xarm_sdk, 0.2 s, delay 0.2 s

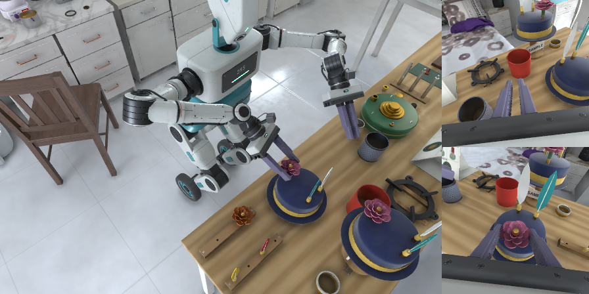R 536 -175 140, 77 19 -60, 24 -97 0, 65. L 618 60 181, 73 -38 -57, -46 -89 0, 15. Base. Camera 731 -712 970, -41 43 -81, 72 70 0
right.set_servo_cartesian([535.8, -174.9, 139.9, -179.8, -53.0, 13.7])
right.set_gripper_position(431)
left.set_servo_cartesian([618.1, 59.9, 181.3, -179.5, -55.0, -28.0])
left.set_gripper_position(98)
base.move(0.0, 0.0, 0.0)

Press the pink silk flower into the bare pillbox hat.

right.set_servo_cartesian([535.7, -175.1, 123.2, -179.8, -52.9, 13.8])
right.set_gripper_position(393)
left.set_servo_cartesian([618.1, 60.0, 181.1, -179.5, -55.0, -28.1])
